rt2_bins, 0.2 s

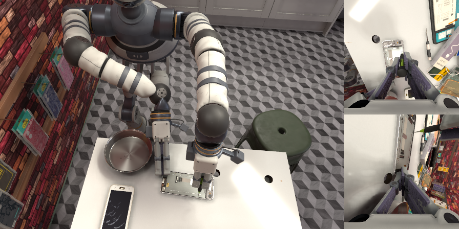R 579 156 23, 82 11 -56, 55 8 83, 0. L 630 267 92, 17 1 -99, 98 -11 16, 11. Camera 891 196 745, -59 -3 -81, -8 100 2

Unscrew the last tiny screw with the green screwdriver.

0 128 128 129 128 128 128 255 128 129 127 140 132 46 254
